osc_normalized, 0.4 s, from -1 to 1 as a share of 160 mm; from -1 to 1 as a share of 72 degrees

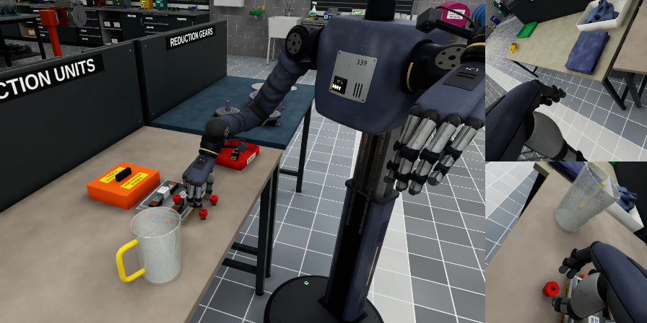R 474 -192 68, 0 0 -100, 90 43 0, 35, tips 14 22 125, 24 72 126, 6 71 125, -10 40 66, -21 39 59. L 439 370 446, 0 0 -100, -100 0 0, 96, tips 15 12 123, 21 -106 124, 4 -106 125, -13 -107 122, -28 -104 102. Base. Camera 864 549 659, -51 -71 -48, -82 58 2

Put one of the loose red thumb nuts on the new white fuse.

[0.000, 0.002, -0.010, -0.003, -0.001, 0.004, 0.28, 0.000, 0.000, 0.000, 0.000, 0.000, 0.000, 0.000, 0.000, 0.000, 0.000, 0.000, 0.000, 0.000, 0.000, 0.000, 0.000, 0.000, 0.000, 0.000, 0.000, 0.000, -1.00, 0.000, 0.000, 0.000, 0.000, 0.000, 0.000, 0.000, 0.000, 0.000, 0.000, 0.000, 0.000, 0.000, 0.000, 0.000, 0.000, 0.000, 0.000]
